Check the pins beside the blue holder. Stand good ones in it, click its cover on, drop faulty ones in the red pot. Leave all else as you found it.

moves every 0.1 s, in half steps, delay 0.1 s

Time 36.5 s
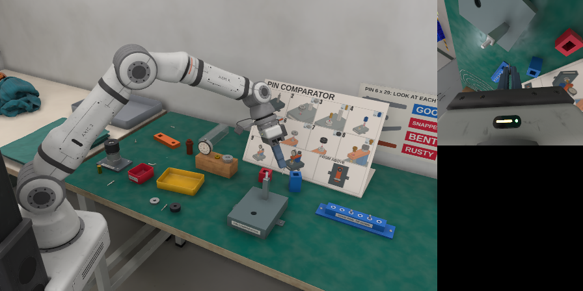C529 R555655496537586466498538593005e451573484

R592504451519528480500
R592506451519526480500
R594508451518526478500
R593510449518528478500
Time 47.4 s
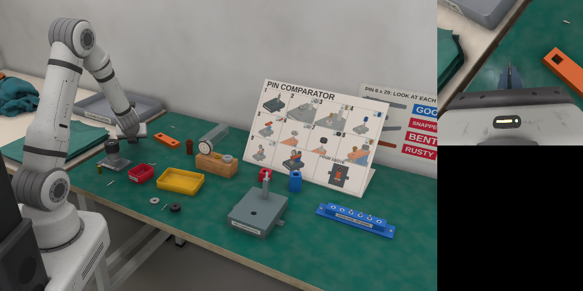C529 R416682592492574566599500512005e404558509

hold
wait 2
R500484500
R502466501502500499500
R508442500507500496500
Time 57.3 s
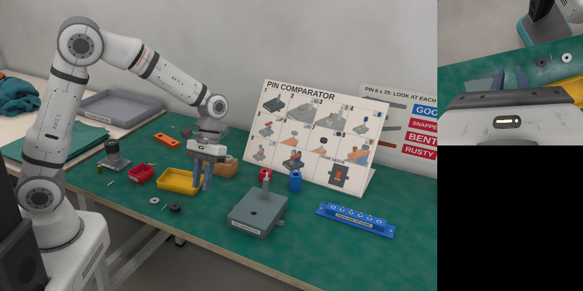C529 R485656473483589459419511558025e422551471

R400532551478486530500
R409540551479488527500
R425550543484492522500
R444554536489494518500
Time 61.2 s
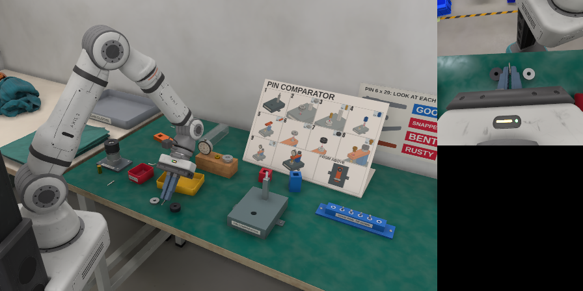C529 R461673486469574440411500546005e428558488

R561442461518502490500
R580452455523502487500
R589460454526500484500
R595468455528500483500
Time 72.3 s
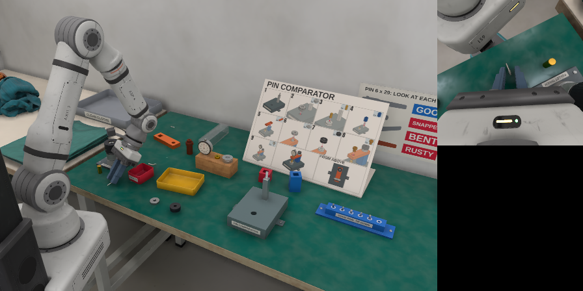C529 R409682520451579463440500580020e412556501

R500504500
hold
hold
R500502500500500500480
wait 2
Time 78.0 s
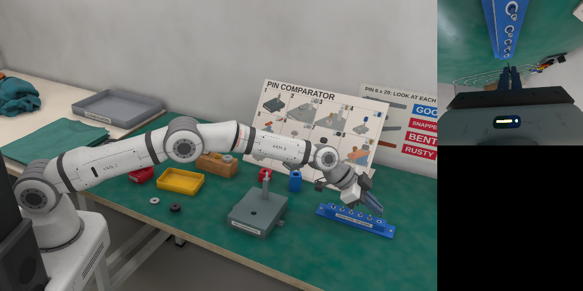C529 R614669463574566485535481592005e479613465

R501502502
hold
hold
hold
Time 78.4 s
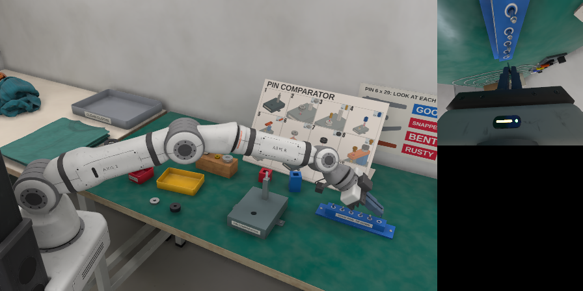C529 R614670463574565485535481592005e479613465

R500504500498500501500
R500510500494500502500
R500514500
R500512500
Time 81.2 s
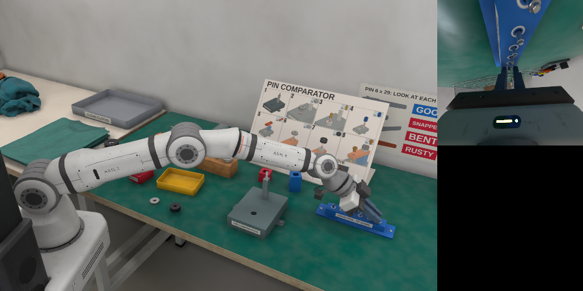C529 R614676463574565483535484592013e480617465

R499464502500500500540
R490442509502502501540
R480436523507506504540
R461438543515510508537
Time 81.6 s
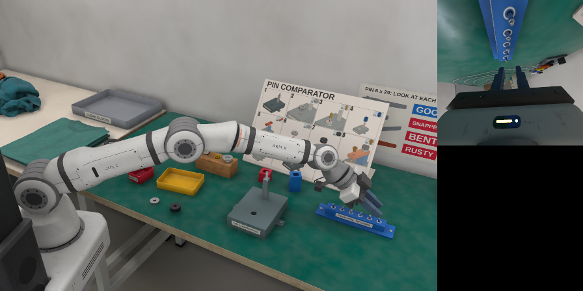C529 R612666465573567484537482591033e478610466

R444446563524516510500
R432454579529518512500
R427466585529520514500
R426476587529522514500
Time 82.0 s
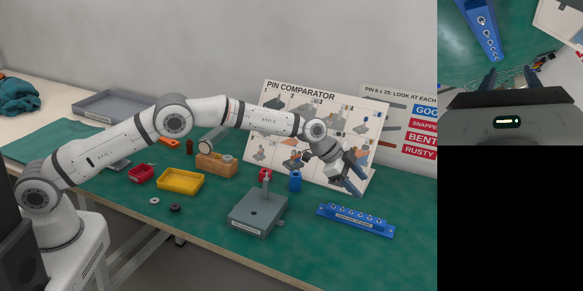C529 R599656480565575488550469581061e470595472

R422480588529522514500
R422484588532522515500
R424488588532522515500
R424492588532520515500
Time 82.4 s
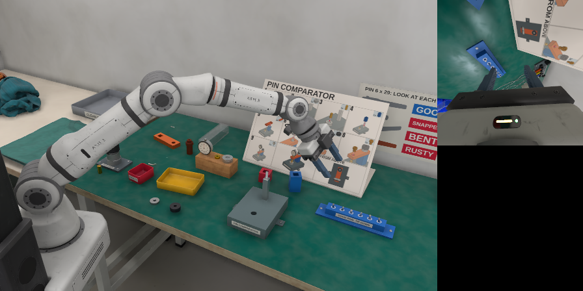C529 R583653499556583496565459564061e462584478

R424492588532520515500
R424494588531522514500
R424496588531522514500
R422498588532520515500
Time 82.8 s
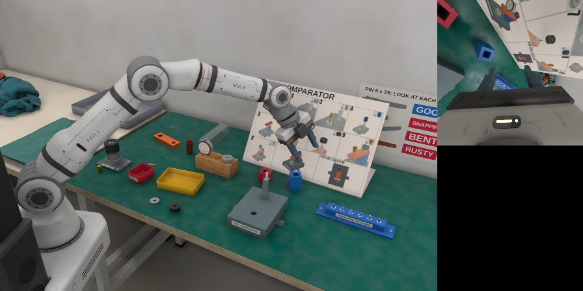C529 R567651517548587506578454543061e454576483

R424496588532520515500
R425496590532520515500
R425498590531522514500
R424498588531522514500
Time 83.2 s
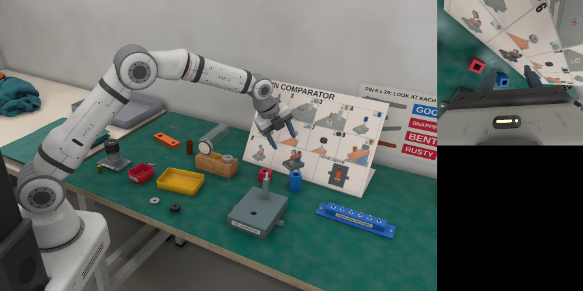C529 R551651536541589520587456520061e446570487

R424498588531520514500
R424500588532520515500
R424500588532520515500
R426502587531520514500
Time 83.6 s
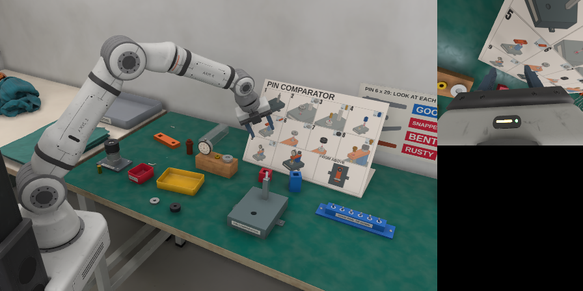C529 R535651554536587533593463496061e439566490

R426504587531520514500
R424508588531520514500
R425508590531520514500
R425512590529522514500
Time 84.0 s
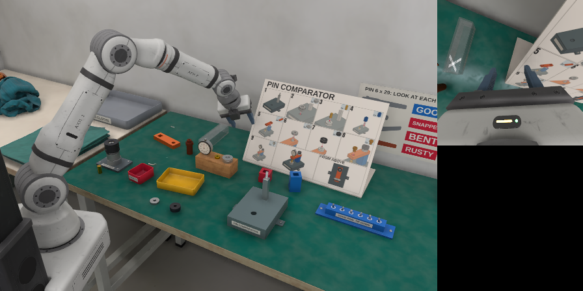C529 R519652572534581547594475475061e432563494

R426518587530522516500
R427526585531520514500
R432530579529518512500
R444538565524514510500
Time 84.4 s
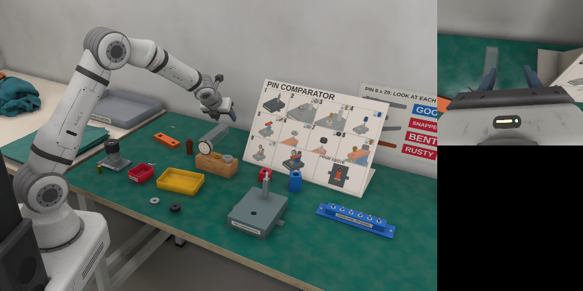C529 R504657590534574558590492457061e428563501

R459542550517510509500
R474540531512508505500
R486532517507504502500
R494522508502502501500
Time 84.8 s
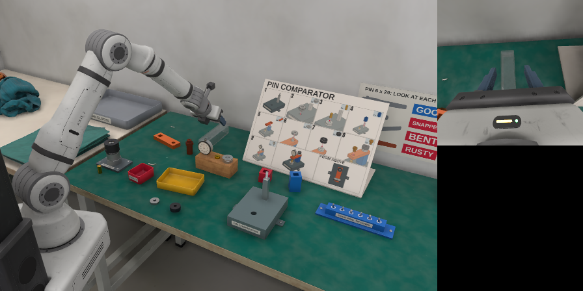C529 R498665597535570562587499452061e428566506

R499512502
hold
R500502500
R500500500
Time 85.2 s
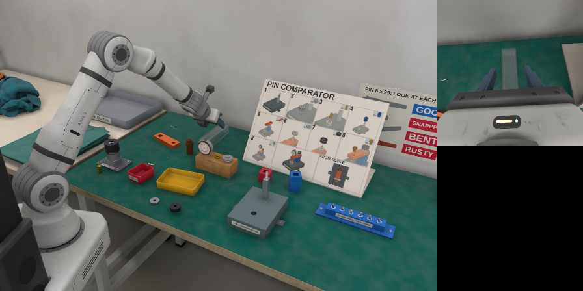C529 R498667598535570562587500451061e428567507

hold
hold
R498510501502502499494
R496522501
R496532501500502500500
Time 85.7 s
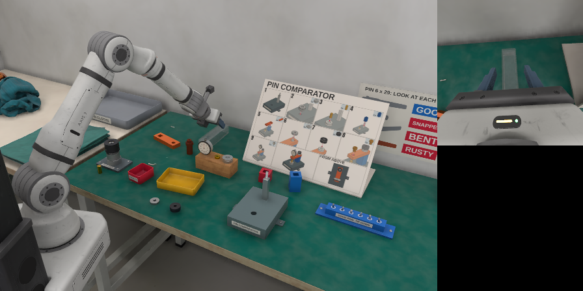C529 R497669598536569563587500451061e429568508

R498534501
R500536500
R500532500
R500524500
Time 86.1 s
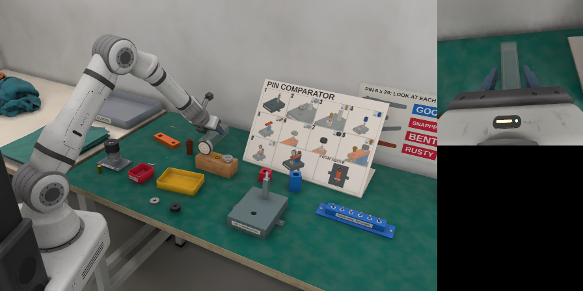C529 R497676598536569562587500450055e431571511

R499518498
R500510500
hold
R500500500
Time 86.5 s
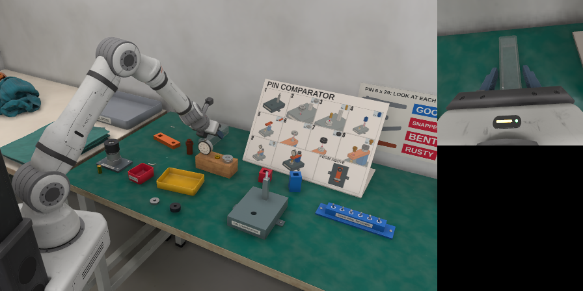C529 R497679598536569562587500450055e432573512

R500500500500500500460
R500500500500500500460
R500498500500500500460
R500500500500500500460
R500500500500500500490
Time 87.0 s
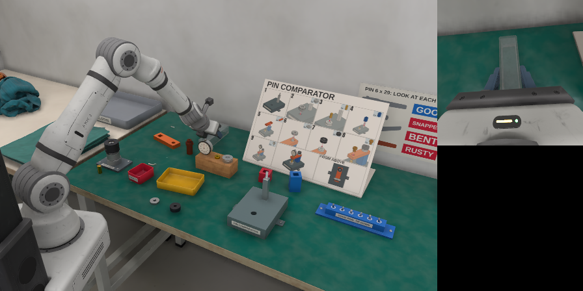C529 R497679598536569562587500450041e432573512

R500500500500500500490
R500500500500500500490
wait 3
R499482498
R499462498
R501440496503502497500
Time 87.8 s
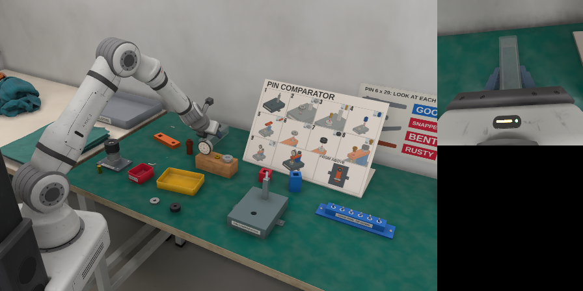C529 R497677598536569562587500450041e430571510

R503426489505504494500
R508412472507508494500
R515404454507512494500
R523410437505516494500
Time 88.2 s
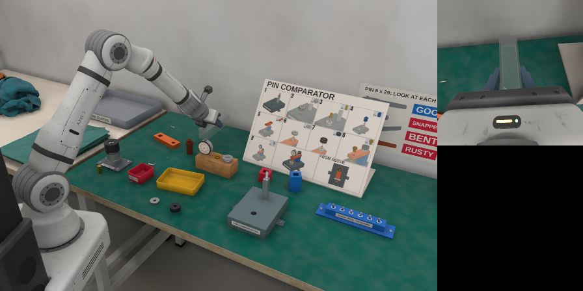C529 R498661594541566563585499447041e424562502

R527422423502520493500
R534434410501526496500
R539442402499528498500
R545452399498530499500
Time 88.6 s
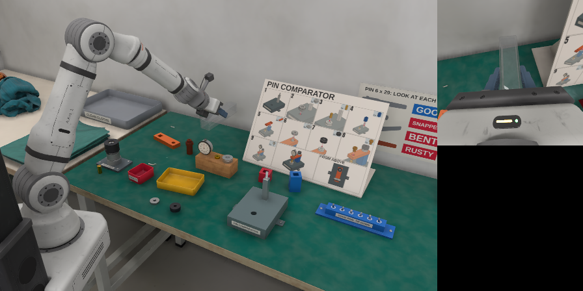C529 R504645577553563557575497434041e417554490

R548462396496532499500
R552470396496534499500
R558474395496536501500
R562478395496536501500
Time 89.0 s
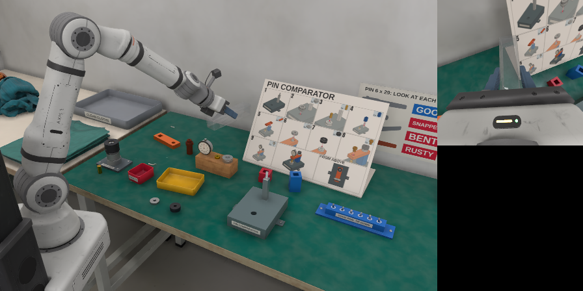C529 R515638556564564542558495419041e414550482

R564484395496536501500
R567488398499536502500
R570488399499536502500
R573490403498536501500
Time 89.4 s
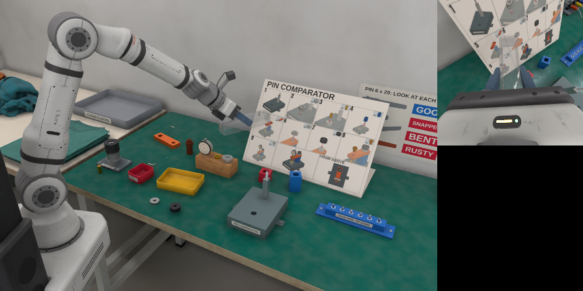C529 R528635534572566524536495407041e417550478

R575494404498536501500
R579496407499536502500
R582496411499536502500
R585500414500534500500
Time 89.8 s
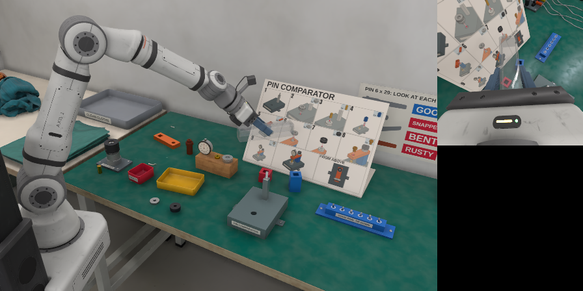C529 R544633515574567505511494401041e425554477

R585502416500534500500
R588506419500532500500
R589508423502532499500
R593516426501530498500
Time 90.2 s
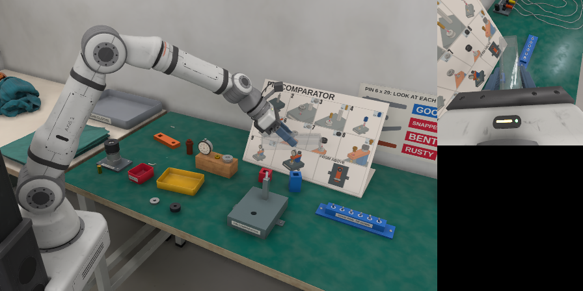C529 R561634498573568487488495401041e438561476

R594520430503528497500
R593528434503528497500
R592534437503526497500
R591546441503524497500
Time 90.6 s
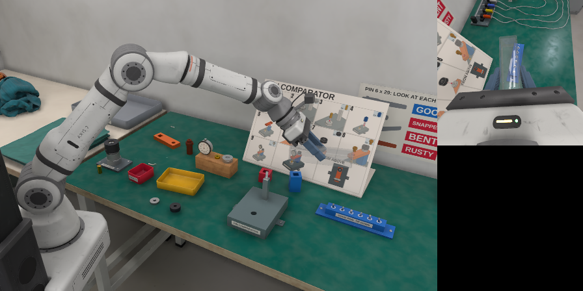C529 R580639483569567474468497405041e455574476

R586556447503522497500
R577572458503518497500
R565582466503516497500
R547584475502512499500
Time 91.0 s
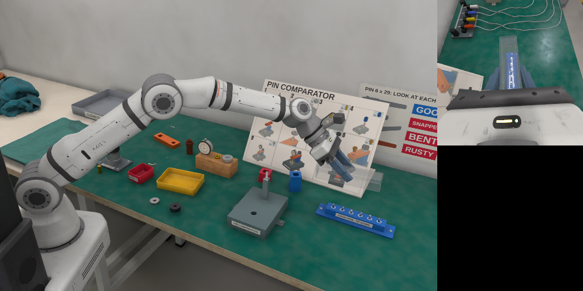C529 R597651473566567466454500411041e470595475

R531576486501506502500
R515558493499502502500
R505540496499500502500
R502524499501500502500
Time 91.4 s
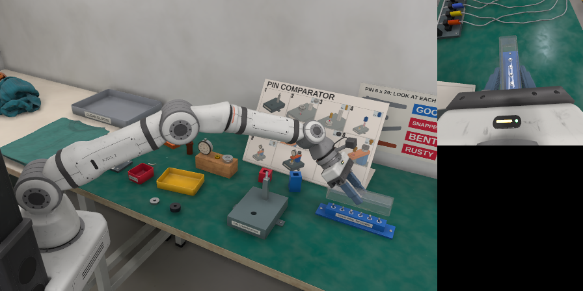C529 R602665470563568463450500413041e476606475

R502512499
hold
hold
hold
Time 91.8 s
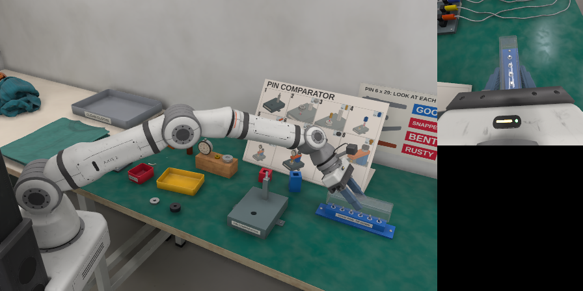C529 R603668470563569464450500413041e476608475

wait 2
R499506502
R499512502501500502500
R500516500
R500514500
R500512500
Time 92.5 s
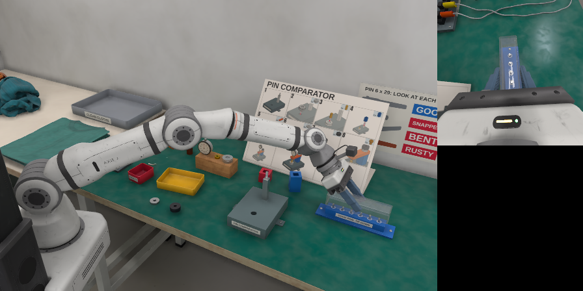C529 R603671470562570464450499413041e477609475

R500510500
R500510500
R500508500
R500508500
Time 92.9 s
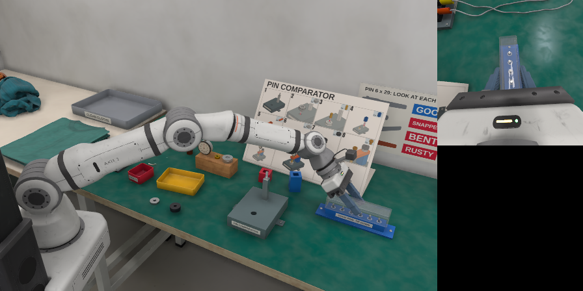C529 R603673470562570464450499413041e477610475

R500508500
R500508500
R500506500
hold
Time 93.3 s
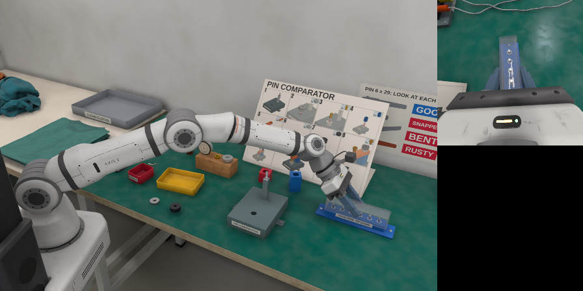C529 R603675470562570464450499413041e477611475

hold
hold
R500504500
R500510500
R500514500
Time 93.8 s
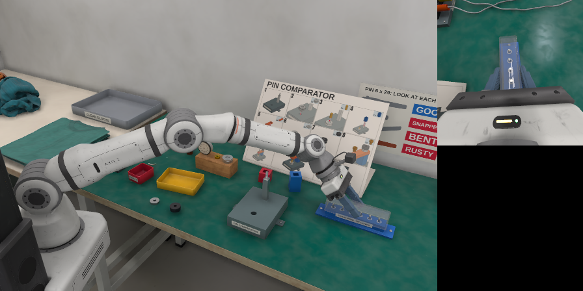C529 R603676470562570464450500413041e477611475

R500512500
R500512500
R500510500
R500514500
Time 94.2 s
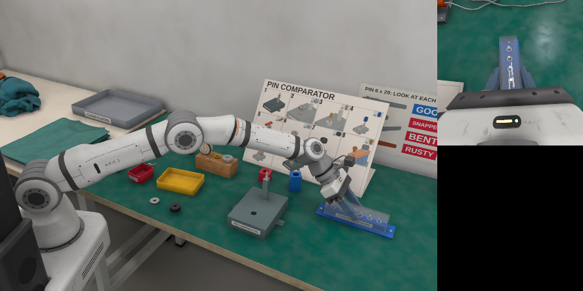C529 R603678470562569464450500413041e478612475

R500520500
R500522500
hold
R502522499
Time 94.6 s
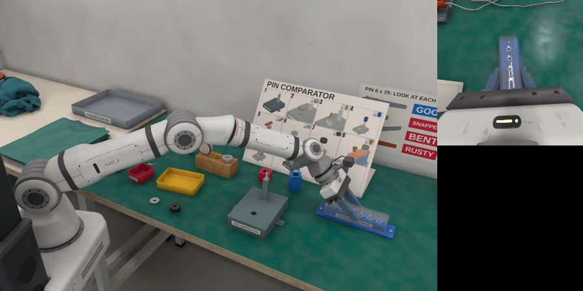C529 R602678470563569464450500413041e478612475

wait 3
R502524499
R502526499
hold
hold
R502528499
R502530499
R502532499
hold
hold
R500528500
R500522500
R498514501
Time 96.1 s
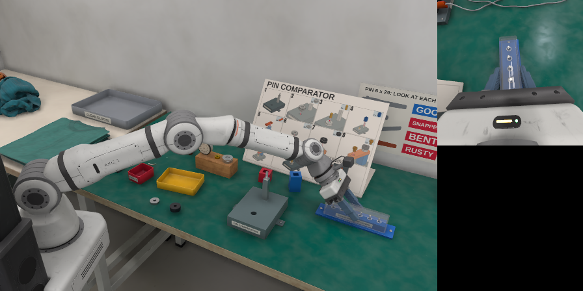C529 R602678470563569464450500413041e478612475

R498508501
R498502501
R498500501
R498498501
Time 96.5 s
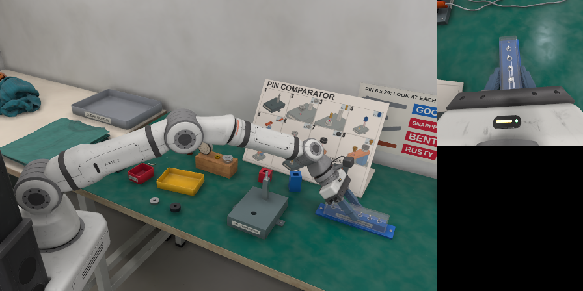C529 R602678470563569464450500413041e477611475

R498496501
hold
R498494501
hold
hold
R500494500501498502514
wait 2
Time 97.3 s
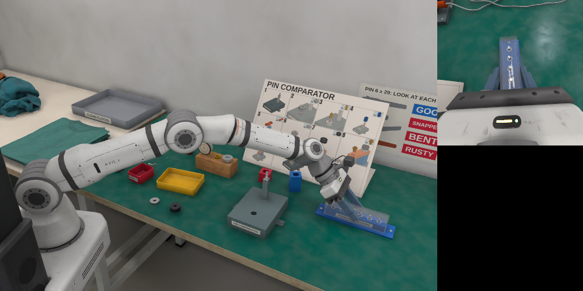C529 R603677470563569464451500413053e477611475

R498506499
hold
hold
hold
R500484500
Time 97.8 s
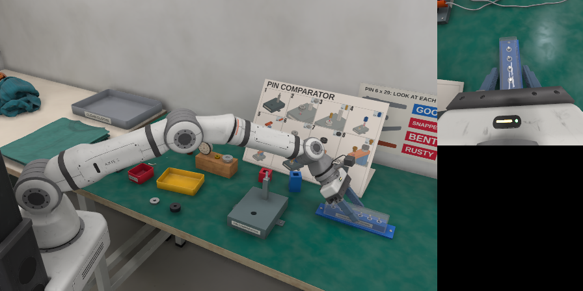C529 R602677470562570464451500413055e477611475

R498464501
R495440504500502500500
R488430510500502500470
R471426528499504498500
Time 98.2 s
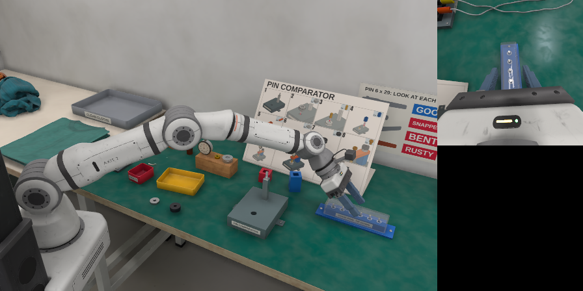C529 R602669470562570464450500413055e475606475

R447432547498508499500
R430446567498512501500
R422462574498512501500
R416476575500512500500
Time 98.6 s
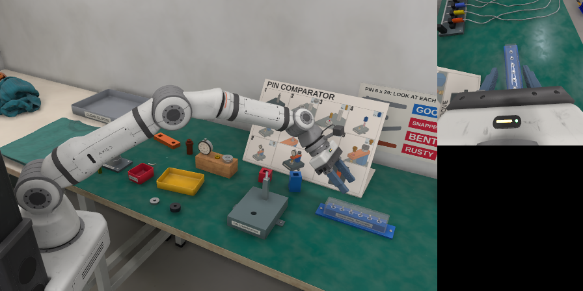C529 R590656481560569460445499416050e466591482

R414482576500514500500
R415488578500514500500
R415492580500514500500
R415494578500514500500
